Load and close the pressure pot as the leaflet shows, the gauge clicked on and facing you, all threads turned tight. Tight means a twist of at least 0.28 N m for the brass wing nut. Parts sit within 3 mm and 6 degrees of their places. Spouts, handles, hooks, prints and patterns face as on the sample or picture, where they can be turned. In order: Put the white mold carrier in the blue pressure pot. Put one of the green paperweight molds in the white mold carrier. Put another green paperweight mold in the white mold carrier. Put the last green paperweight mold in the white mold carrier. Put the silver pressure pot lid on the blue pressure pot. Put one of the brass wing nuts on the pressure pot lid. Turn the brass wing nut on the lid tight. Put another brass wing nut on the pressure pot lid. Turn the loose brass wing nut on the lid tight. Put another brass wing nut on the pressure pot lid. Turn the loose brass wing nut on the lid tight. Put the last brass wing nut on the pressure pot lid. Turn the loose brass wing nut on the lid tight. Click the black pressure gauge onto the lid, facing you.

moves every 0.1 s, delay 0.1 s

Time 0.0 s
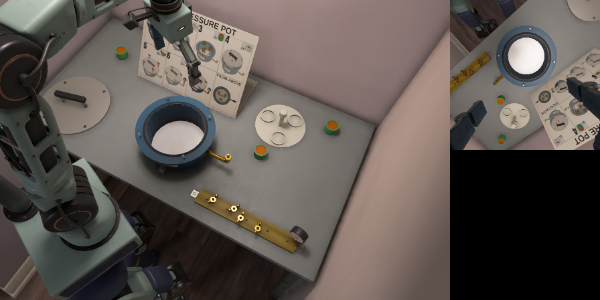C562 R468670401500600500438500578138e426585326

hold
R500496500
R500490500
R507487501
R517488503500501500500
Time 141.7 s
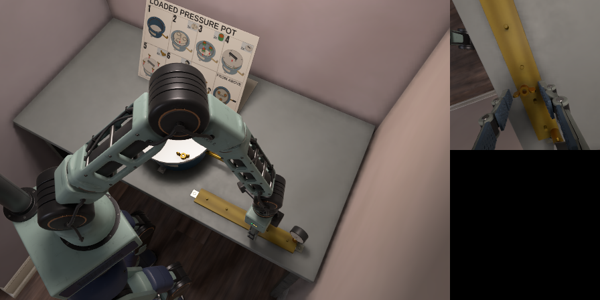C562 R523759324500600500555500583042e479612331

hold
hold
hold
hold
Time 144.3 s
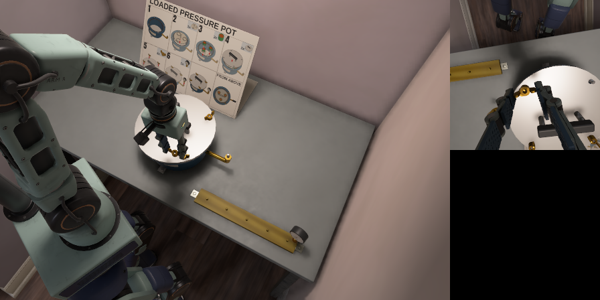C562 R457719373501600499403501525039e422584324

R456488533501467501500
R456489533500467501500
R462499530500468502500
R468510525500472502500
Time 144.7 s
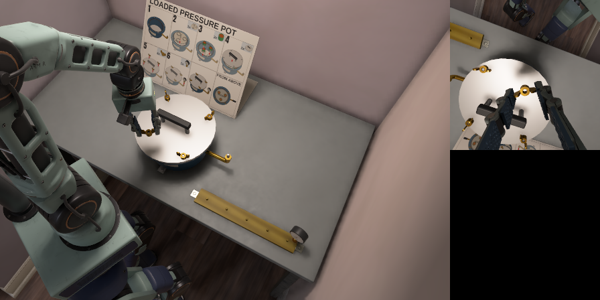C562 R438714386502600499403501476039e420585326

R482516515501482501500
R493516507501490501500
R499509501
hold
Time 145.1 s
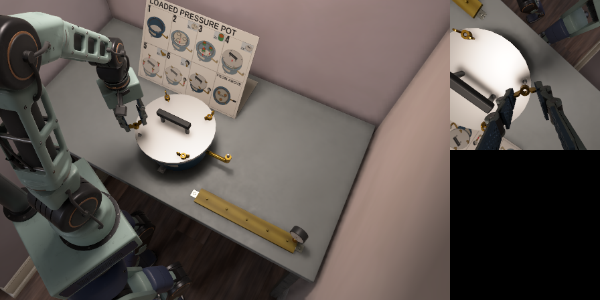C562 R431720391500600499412500452039e424586333

hold
R501506500
R501513501
R500516501
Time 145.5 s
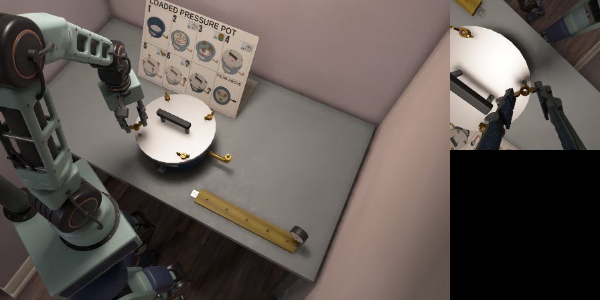C562 R432722391500600500412500453039e425587335

R500514500
R500513500
R500512500
R500510500
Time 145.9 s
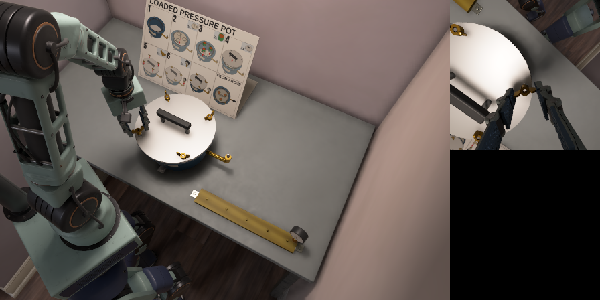C562 R432729392500600499412500453039e428588340

R500508500
R500505500
hold
hold
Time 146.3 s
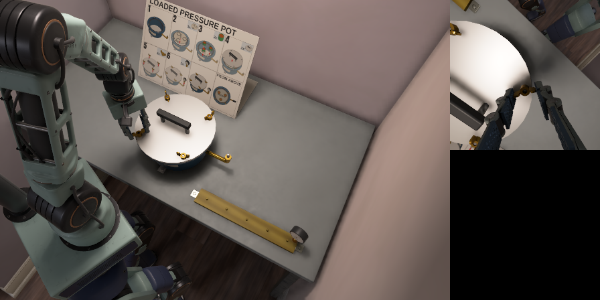C562 R432731391500600500412500453039e429589341

R500503501500520500500
R500503501500541500500
R500503501500549500500
R500503501500549500500
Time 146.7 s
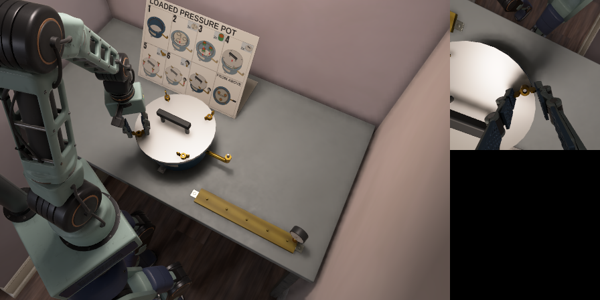C562 R432731391500600500400500498039e427589342

R500503501500550500500
R500503501500551500500
R499503501500551500500
R499503501500547500510
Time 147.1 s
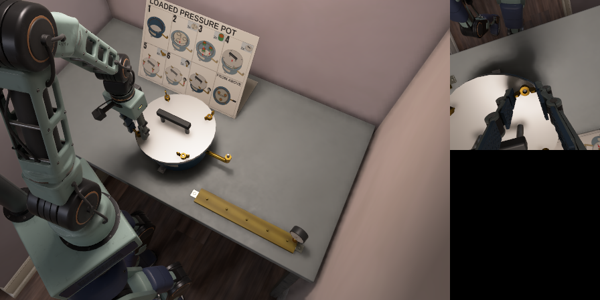C562 R432731391500600500424500565039e424588342

R499503501500529500500
R499503501500511500500
hold
hold
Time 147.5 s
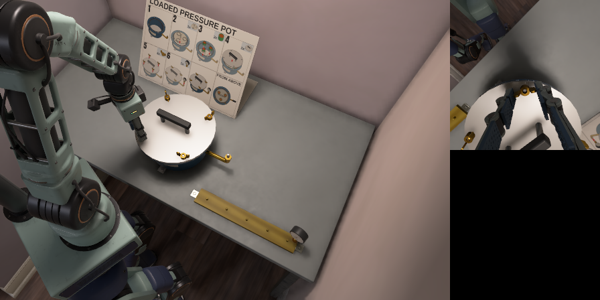C562 R432731391500600500444500583039e423588342

hold
hold
hold
R501499501
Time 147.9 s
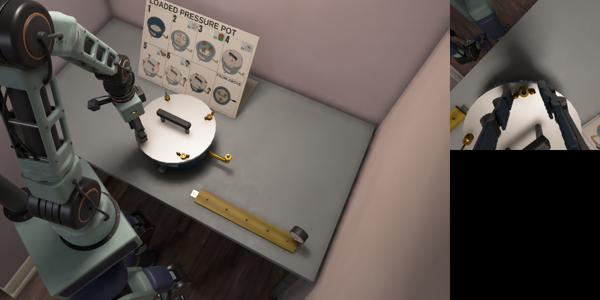C562 R431732392500600500444500583049e423589343

R506497504
R512494507
R513494508
R510496507500500500460
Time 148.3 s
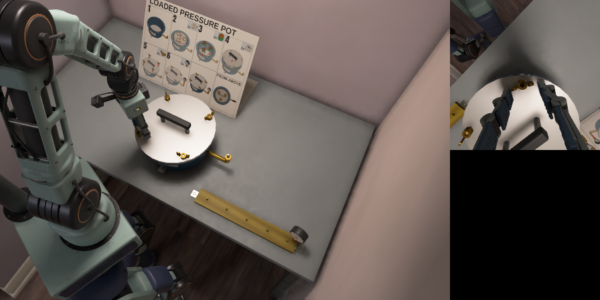C562 R435730394500600500444500583049e424589343

R506498504500500500460
R502500502500500500460
R500500501500500500461
R500500500
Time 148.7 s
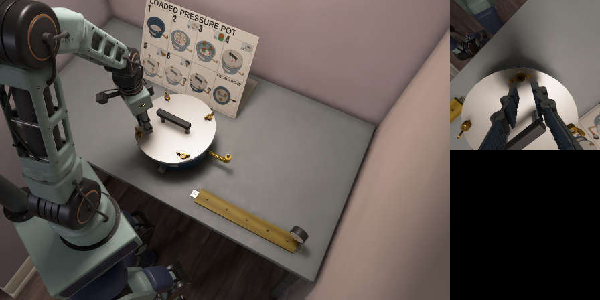C562 R437729395500600500444500583012e425589344

hold
hold
hold
hold
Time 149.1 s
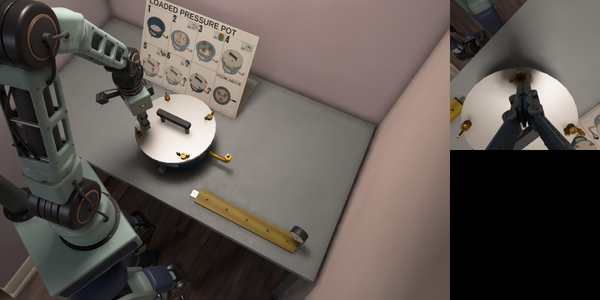C562 R437729395500600500444500583000e425589344

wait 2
R500500498
R502500487
R503500475
R492500473
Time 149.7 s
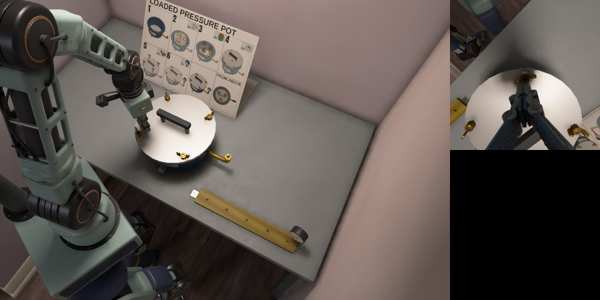C562 R438729390500600500444500583000e424588340

R478500480
R469501494
R470501509
R481501523
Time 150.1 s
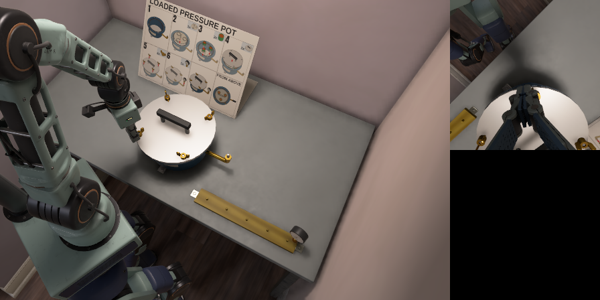C562 R427729387500600500444500583000e421587337

R493500531
R510500529
R524500521
R531500506
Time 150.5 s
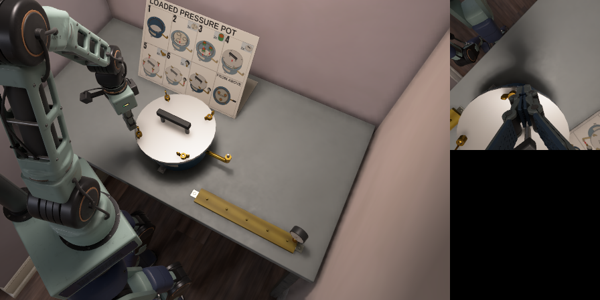C562 R430729398500600499444500583000e423589345

R530501490
R519501475
R506500469
R489500471
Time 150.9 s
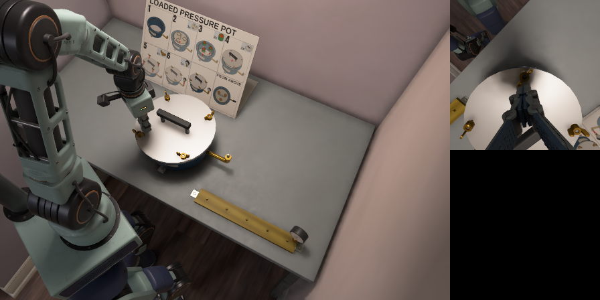C562 R438730390499600500444500583000e425588340

R476500479
R469500494
R470500510
R481501524
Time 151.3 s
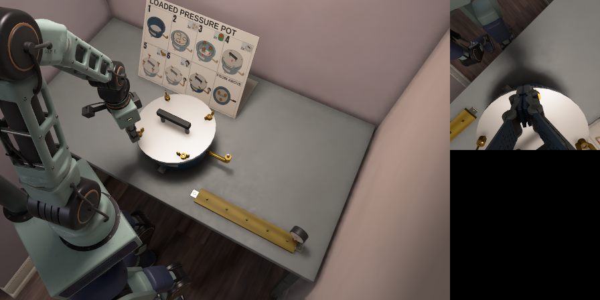C562 R427729387500600500444500583000e421587337

R493501532
R511500529
R524500520
R531500506
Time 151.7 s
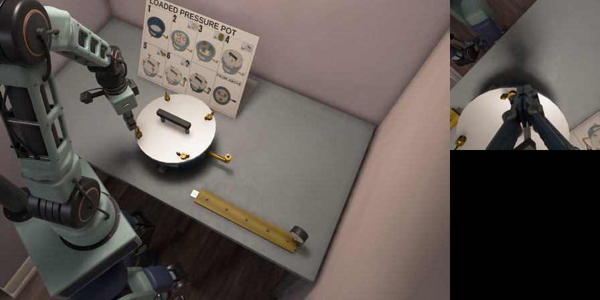C562 R430730398500600500444500583000e423589346

R529500489
R519500475
R506500468500500499500
R489500472
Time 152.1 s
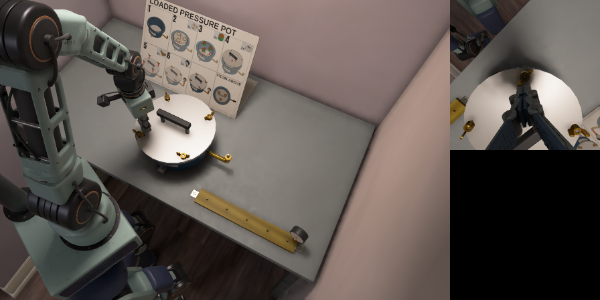C562 R438730390500600500444500583000e425588340

R476500480
R469501494
R471501510
R481501525
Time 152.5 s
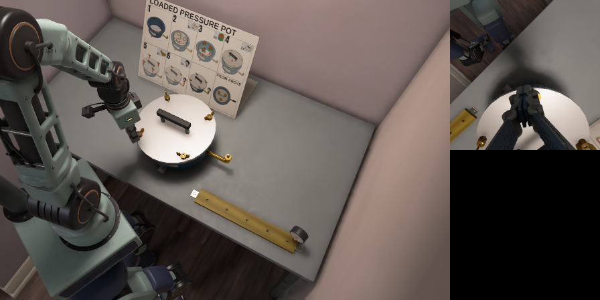C562 R427730387501600500444500583000e421587338

R494500531
R511500526
R523499516
R519492508
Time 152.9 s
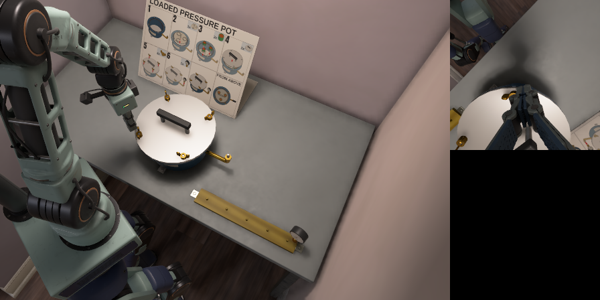C562 R429730397500600499444501583000e423589345

R507486500501500500532
R500487488
R500493480
R501498485
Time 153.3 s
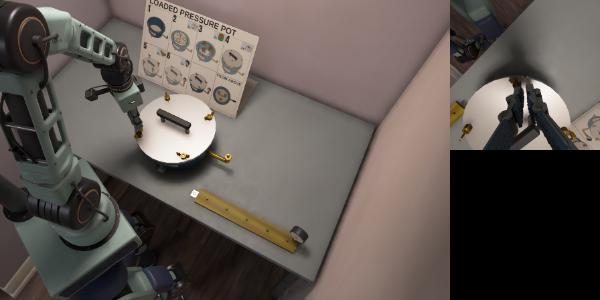C562 R431725393500600500444500583021e422587338

hold
hold
hold
hold
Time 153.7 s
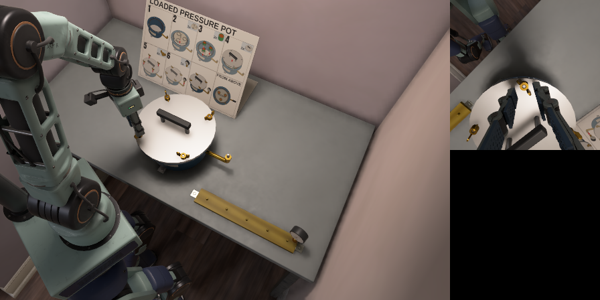C562 R432725392500600500444500583032e422587337

hold
R500503500
R500508500
R500512499
R500514499
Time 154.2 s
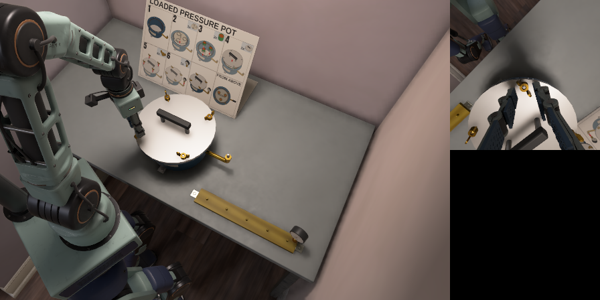C562 R432728391500600500444500583032e423588340

R501513500
R501510500
R500505500
hold
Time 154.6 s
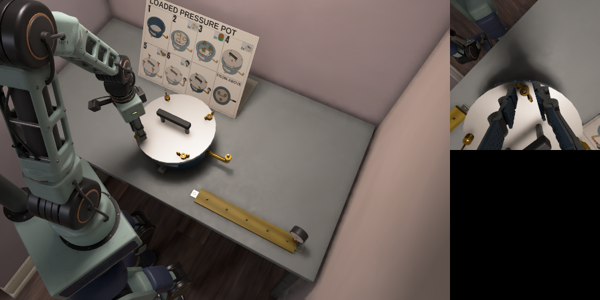C562 R432732391500600500444500583032e424589344

hold
R500500500500500500477
hold
hold
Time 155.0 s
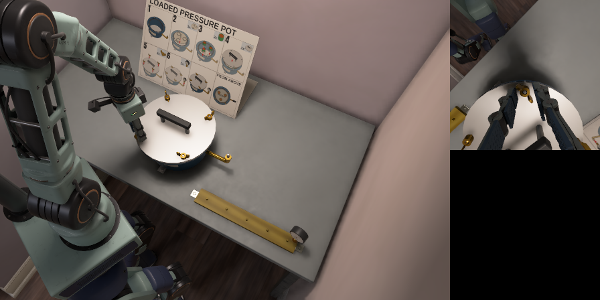C562 R432732391500600500444500583022e424589344

hold
hold
hold
R500500501500502500500
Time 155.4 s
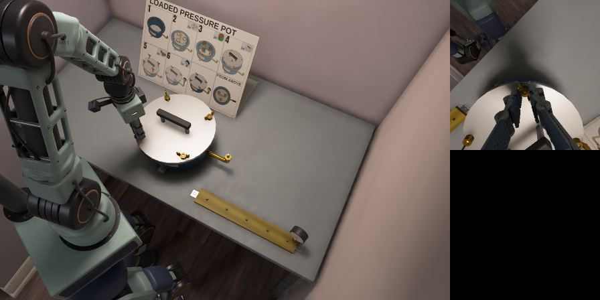C562 R432732391500600500444500583016e424589344

R500500501500516500500
R500500501500531500500
R500500501500537500500
R500500501500538500500
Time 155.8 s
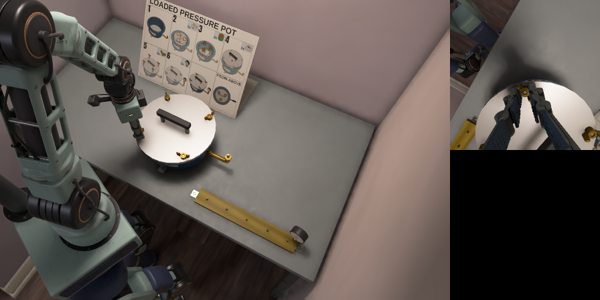C562 R432732391500600500478500598016e423589344

R500500501500539500500
R500500501500537500500
R500500501500523500500
R500500501500510500500
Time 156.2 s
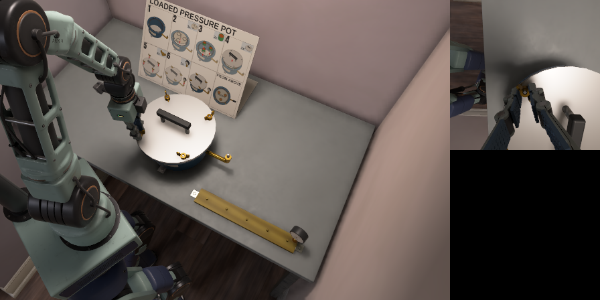C562 R432732391500600500524500597016e421589345

hold
hold
R500500501500501500516
hold
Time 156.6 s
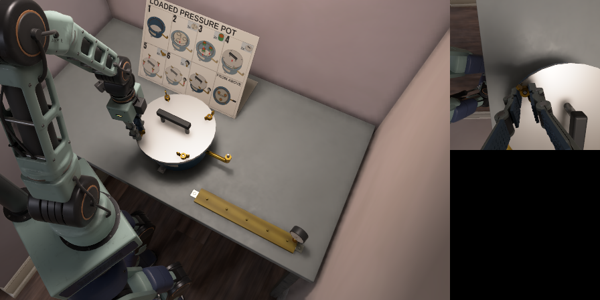C562 R432732391500600500525500597018e421589345

hold
R500500499500501500500
hold
hold
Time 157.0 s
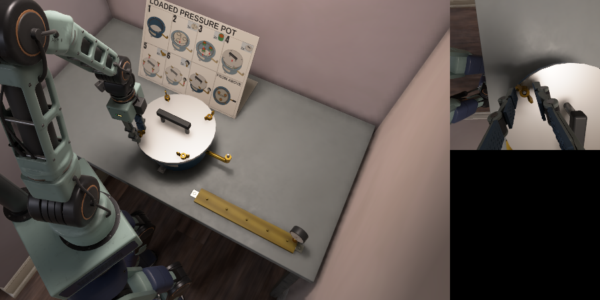C562 R432732391500600500526500596032e421589345

hold
R500493500
R501484500
R504471498500498500500
R509464494500496500500
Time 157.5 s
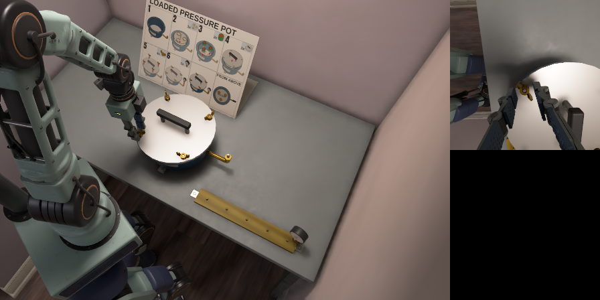C562 R432728391500600500526500597032e420587338

R523473484500493500500
R538488476500490500500
R546499471499488500500
R547503471499488500500
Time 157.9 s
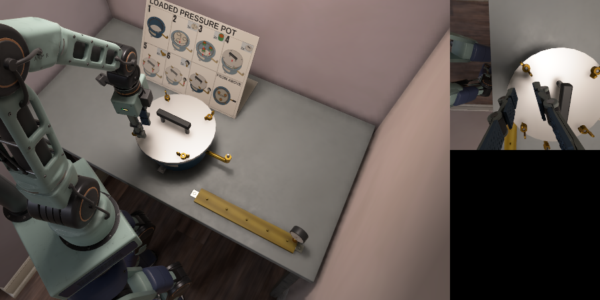C562 R444718384500600500514500599032e420585327

R546504471500488500500
R547505470500488499500
R546505470499488499500
R547505470499488499500
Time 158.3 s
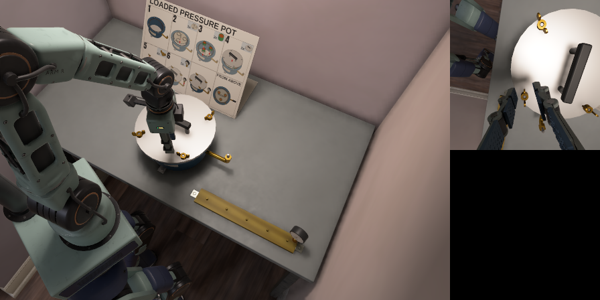C562 R464720371499600501496499600032e425585327

R547505471499488499500
R548505471500488499536
R548505470500488499500
R547504471499488499500
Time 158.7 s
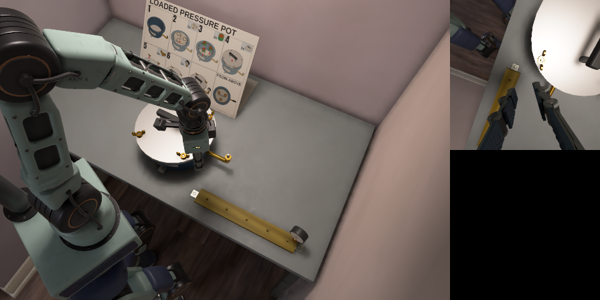C562 R484722359499600501479499598037e434587331

R546504471499488499500
R546505471500488499500
R547505470500488499500
R546504471500488499500
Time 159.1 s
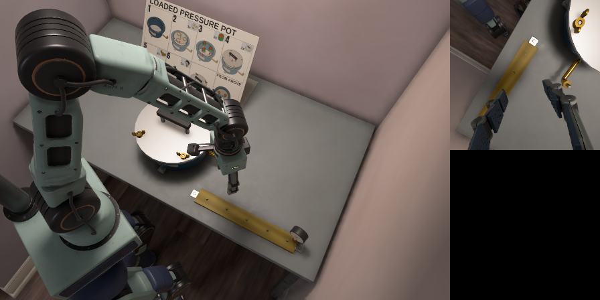C562 R505724346499600500462499592068e447591333

R546504471500488499500
R546504472500488499500
R546504471499488499500
R546504471499488499500
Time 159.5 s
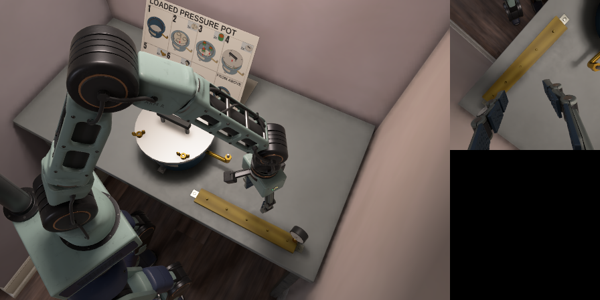C562 R525725333499600500446499584068e461598331

R547504471500489499500
R546506471500489499500
R540513475500489499500
R531519480500490499500
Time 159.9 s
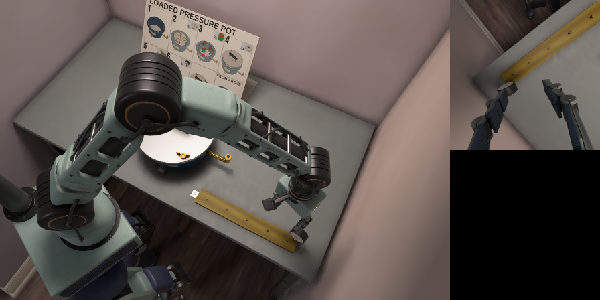C562 R544728321499600500432500573068e476608326

R518520489500493499500
R506517496
R501509501
R500503501500500499500
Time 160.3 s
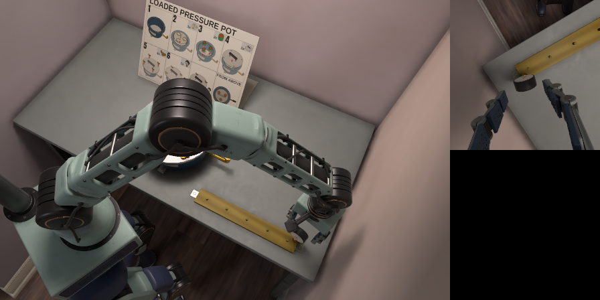C562 R551736317499600500426500567068e481613324

hold
hold
R499504500
R499509500
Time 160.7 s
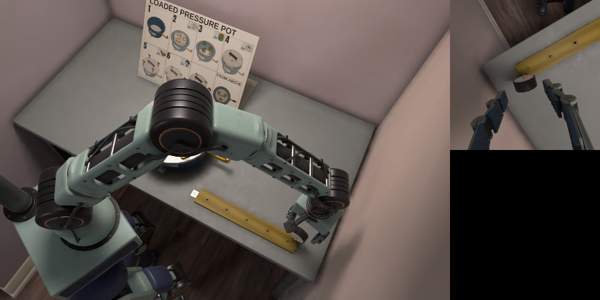C562 R551736317500600500426500567068e481613324

R499517500
R500521500500499500500
R500522500
R500520500
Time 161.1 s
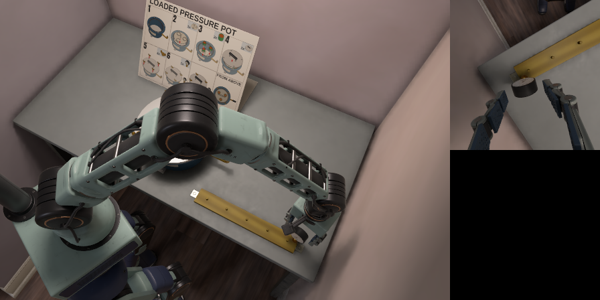C562 R551743317500600500425500566068e485617324

R500515499
R500510499
R500505500
hold
